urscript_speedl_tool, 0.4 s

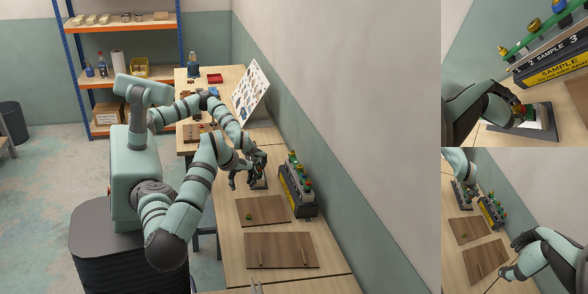R 54 667 801, 0 100 0, 90 0 44, 42, tips 13 12 105, 18 66 105, 3 67 105. L 156 903 1195, 0 100 0, -79 0 -62, 16, tips 13 -25 104, 17 -54 106, 3 -53 104. Base. Camera 1002, -1 55 83, 100 1 0

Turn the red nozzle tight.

speedl(in_tool([0.002, 0.000, -0.001, 0.00, 0.00, 0.00]), a=5) # right
rq_move(121) # right
set_thumb([0.000, 0.000, 0.000]) # right
set_index([0.000, 0.000, 0.000]) # right
set_middle([0.000, 0.000, 0.000]) # right
speedl(in_tool([-0.001, 0.000, 0.002, -0.01, 0.00, 1.92]), a=5) # left
rq_move(252) # left
set_thumb([0.000, 0.000, 0.000]) # left
set_index([0.001, 0.002, -0.002]) # left
set_middle([0.000, 0.000, 0.000]) # left
set_base([0.000, 0.000, 0.000])
